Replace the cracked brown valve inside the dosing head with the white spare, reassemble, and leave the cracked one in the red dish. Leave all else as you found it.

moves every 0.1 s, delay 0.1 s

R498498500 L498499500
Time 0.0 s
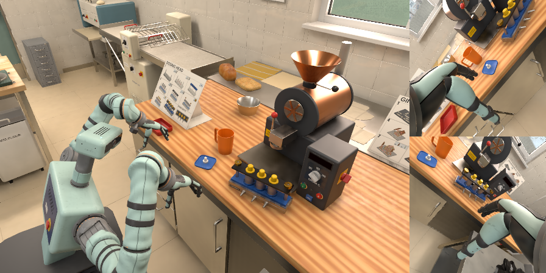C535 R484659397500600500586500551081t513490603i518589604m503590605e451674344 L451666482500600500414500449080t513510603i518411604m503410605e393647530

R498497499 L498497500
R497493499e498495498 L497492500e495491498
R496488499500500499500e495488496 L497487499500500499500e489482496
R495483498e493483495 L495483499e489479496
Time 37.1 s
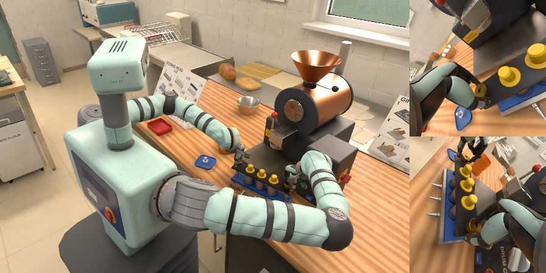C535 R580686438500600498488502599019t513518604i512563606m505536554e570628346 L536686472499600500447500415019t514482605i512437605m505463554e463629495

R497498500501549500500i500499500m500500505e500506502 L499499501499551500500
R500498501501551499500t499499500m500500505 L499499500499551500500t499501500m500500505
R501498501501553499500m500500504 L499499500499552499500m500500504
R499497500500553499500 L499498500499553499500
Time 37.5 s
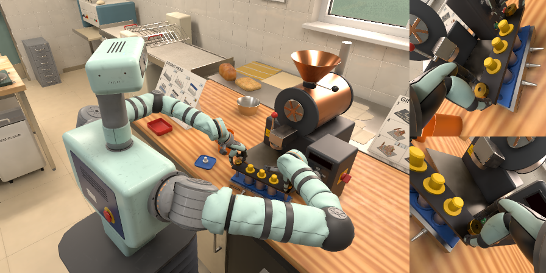C535 R579686438499600499559501580021t513516604i512563606m505536559e570628346 L535686472498600500403498476021t513484605i512437605m505464559e450632505

R498498500500553499500 L499497501499553499500
R498498501499553498500i501498500m500501501 L499497501499553499500t500499500m500500501
R498498501499539498500t500506500i500494500 L500498500498540499500t500493500i501506500
R499497500499517498500t500511500i500494500 L500498499498518499500t500492500i501509500
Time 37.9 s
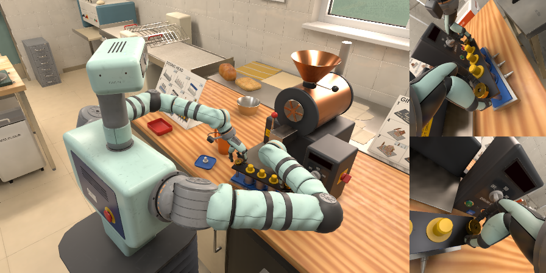C535 R580686438499600501599501512021t513516604i512563606m505536562e570631362 L535686472499600502416498554021t513484605i512437605m505464561e448633506

Ri500494500 Lt500495499i501506499
Rt501500500i500497500 Lt500491498i501510498m500500498
Rt501506498i502491498m500500499 L498498499500499500500t501485495i502516495m500500497
Rt501513496i502484495m500500497 Lt502484495
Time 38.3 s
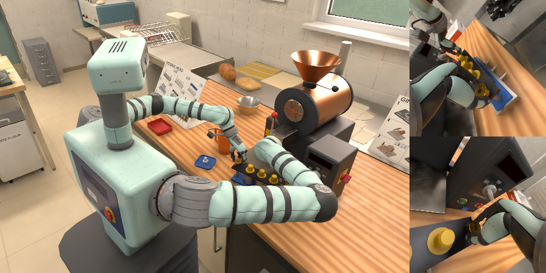C535 R580686438500600500600500497015t513520605i512559606m505537562e570631366 L536686472500600500425500566014t512479604i513441605m505464561e449635505

R498499500500486500500t501518495i503481494 L499498500500486500500t501488497i501513497m500500497
R498499500500466501500t501518495i502483494m500500497 L498498500500465500500t501493499i501508499m500500497
R498498499500453501500t501518495i503482494m500500497 L497498499501453500500t501492498e495484505
R498498499500449500500 L498499499500450500500t501490498i501511498m500500497e500501499
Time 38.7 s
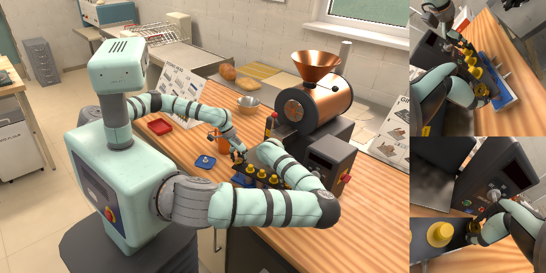C535 R580686438500600499598501521014t513521604i513557605m506537559e570632360 L536686472499600500411499545013t512478604i513441605m505464557e447631507

R499498499501449500500m500500497 L499499500500449499500t502489497i501514496
R498499499501448501500 L498499500500448499500t503488497i502516496m500500498
R498499499500447501500 L498499501501447500500t503485496i503518495m500499498
R499498499501447501500m500500498 L498499501501447500500
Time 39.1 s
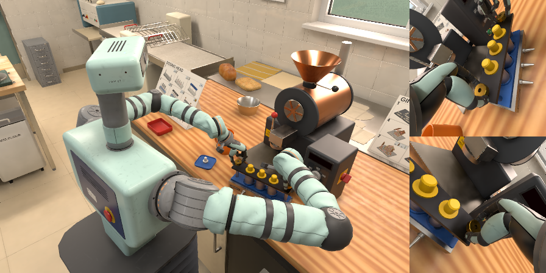C535 R580686438500600499554501584013t514522604i514558605m506537556e570629346 L536686471500600499405499470012t513477604i513441605m505464555e450631505

R499498500501448501500 L498498500501448500500t501484495
R499498500501448500500 L498498500501447501500m500499499
R499498500501445501500t500516495i502480494m500501498 L499499500501444501500e540479464
R498498500501455501500t500508498i501490498m500500499 L499498500502456501500t501492498i500509498
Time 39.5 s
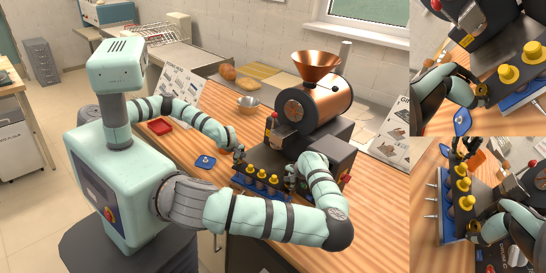C535 R580686438501600499477501597013t514522604i514558605m506537554e570630347 L536686472500600498456499410013t513478604i514442606m505463553e464630494

R498498500500478501500t500499500i500499500m500500501 L498498500502479501500t501500500i500499500m500501501
Rt500499500i501501500 Lt501500500
Rt500498500i501501500 Lt501501500i500498500
R498498500500514500500t500498500i501501500 L498498500500514500500t500501500i500498500
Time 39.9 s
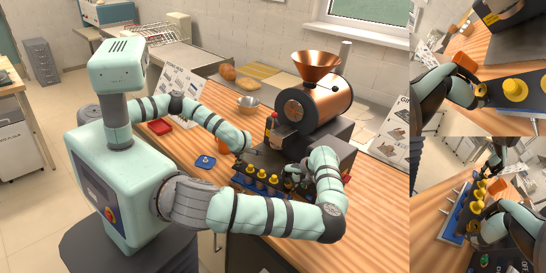C535 R580686438500600500440500580015t514520604i513560606m506537554e570633354 L536686472499600500495500400015t513480604i514440606m505463553e472624486

R499498500500538500500t500497500i500502500 L499498500499538500500t500502500i500497500
R499498500500551499500t500497500i500503500 L498499500499551500500t500503500
R497498500500551499500 L497498500500552499500
R496498500501549500500m500500501 L498498500500550499500m500500503
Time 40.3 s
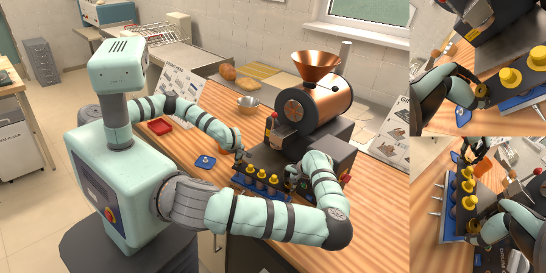C535 R580686438500600499483501599019t514518604i514562606m506537554e570629346 L536686472499600500451499413018t513482604i514438606m505463554e464628495

R497498500501550500500t499499500i499500500m500499504 L499499500499550499500t499502500i499500500m500500505
R499498500501551499500t499499500m500499506 L499499500499551499500m500501506
R500498501500552499500m500500505 L499498500499553499500m500500505
R500498501500553499500t499499500m500500504 L499498501499554499500i499500500m500500504
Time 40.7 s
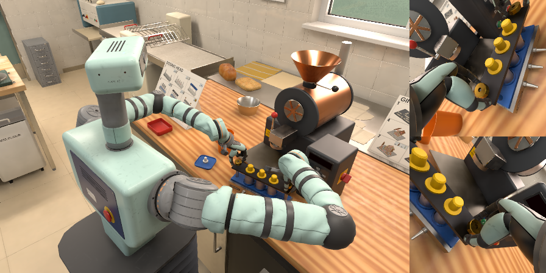C535 R579686438499600499556501583021t514516604i513563606m506536558e570626346 L535686471499600501404499472021t513484604i514437606m505464558e451632504

R499498500500554498500 L499498501499553499500
R498497500499554498500 L499498501499553499500
R498497501499542498500t500505500i500493499m500500501 L499497500498543499500t500495500i500506500
R499498501499520499500t500511500 L500497499498521499500t500489500
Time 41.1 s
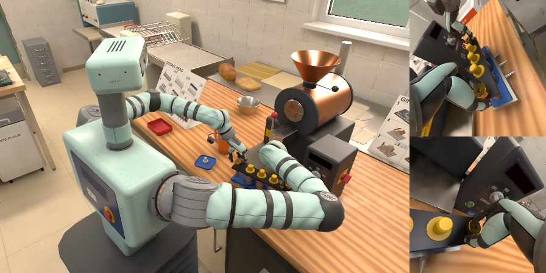C535 R580686438499600501599501515021t513516604i513563606m506536562e571630361 L535686472499600502414498551021t513484604i513437606m505464562e448632506

R499498499i500494500 Li500504500
R498498498499501499500t500501500i500498500 Lt500499500i500505499
Rt500506498i501491498m500500499 L498498499500500500500t501494498i502511497m500500498
Rt501513496i502484495m500500497 Lt502488496i503518495m500500497
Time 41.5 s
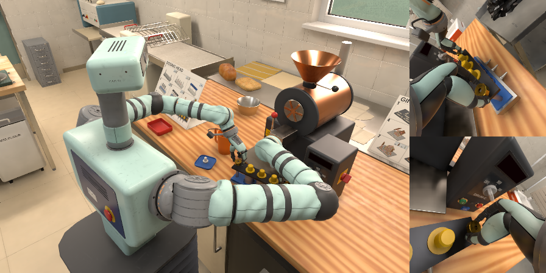C535 R579686439500600500600500497015t513520605i513559606m506536562e570629366 L536685472500600500425500566014t512478605i512439606m505464562e449634505

Rt501516495i503482494 Lt502486496i503518495
R498498499500490500500i502484495m500500497 L498498499500490500500t501484495i502520494m500500497
R498498499500470501500t500518495i502483495m500500497 L498498499500470500500m500500497
R498498498500455501500 L498498499501455500500
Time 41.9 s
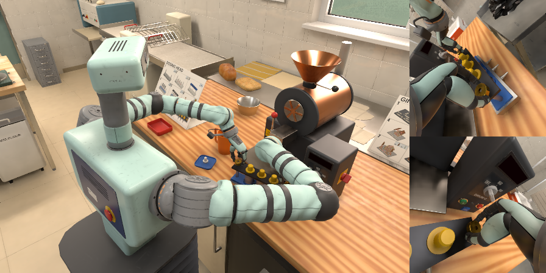C535 R580686439500600500600500503013t514520604i514557605m506536559e570630365 L536686472499600500421500561012t513478604i513442605m505464559e448633505

R499498498501449500500m500500497 L498499499501450500500t502484495m500500497e499493502
R499498499501448500500 L498499500500449499500
R498498499500448500500 L498498500500449499500
R498499499500449500500m500500498 L498498501500449500500m500499498
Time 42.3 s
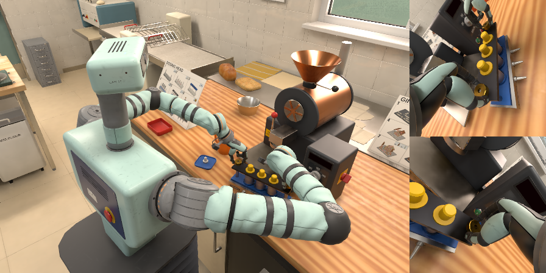C535 R580686438500600499572501569013t514521604i513558605m506536556e570629349 L536686472499600500400499493012t512477604i512441605m506463555e448629506

R499499499501450501500 L498498500501449500500
R500498499501450501500 L498498500502450500500
R500498500501450500500t500515495m500501499e499518509 L498498500501450500500
R499498500501447501500 L498499500501446500500
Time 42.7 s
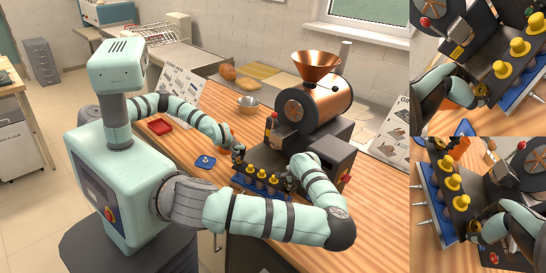C535 R580686438500600498504502600013t514522604i513558605m506536554e570627345 L536686472500600499433499426013t513478604i512442605m506463553e460629498

R499498500501448501500t499511497i501487496 L498498500501449501500t500489497i502513497
R499498501501468501500t500503499i501496499m500499500 L498498500501469501500t500496499i501503499
Rt500499500i501500500 Lt500499500i500499500
Rt500498500i501501500 Lt501500500i500498500
